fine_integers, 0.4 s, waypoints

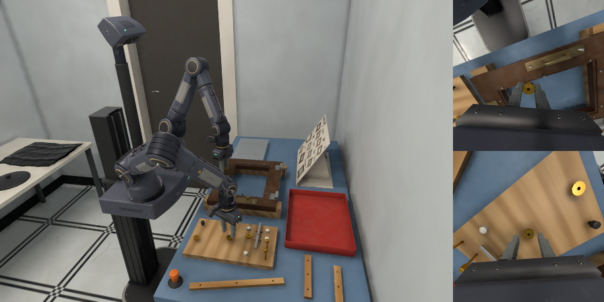R 446 -208 65, -1 0 -100, -87 50 1, 39. L 341 154 149, 0 0 -100, 40 91 0, 24. Base. Camera 705 -1111 907, -24 86 -45, 97 24 -5
44643,-20765,6519,15753,-27125,-55,3915,34095,15352,14936,6492,30692,36,2438,0,0,0

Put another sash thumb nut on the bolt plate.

44639,-20747,6531,15752,-27131,-62,3915,31912,27733,14283,4481,31064,-19,1204,2,-14,-1
